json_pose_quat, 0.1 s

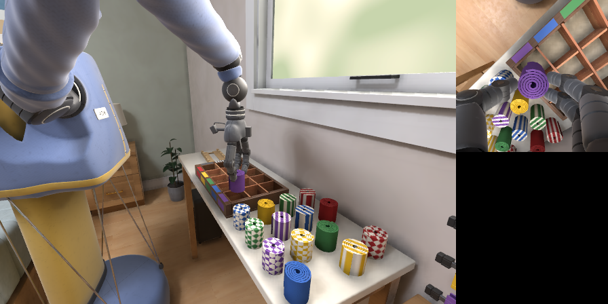R 633 -265 145, 0 -1 -100, 49 87 -1, 44, tips 0 -34 176, 15 32 178, -15 32 178. Base. Camera 530 -929 434, 11 94 -31, 99 -12 -3
{"arm": {"position": [0.633, -0.265, 0.145], "rotation": [0.003, 0.252, 0.968, -0.004], "gripper": 0.044, "thumb": [0.000, -0.034, 0.176], "index": [0.015, 0.032, 0.178], "middle": [-0.015, 0.032, 0.178]}, "base": [0.000, 0.000, 0.000]}

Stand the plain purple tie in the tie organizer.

{"arm": {"position": [0.631, -0.259, 0.132], "rotation": [-0.001, 0.252, 0.968, -0.001], "gripper": 0.029, "thumb": [0.000, -0.023, 0.173], "index": [0.015, 0.023, 0.176], "middle": [-0.015, 0.022, 0.176]}}
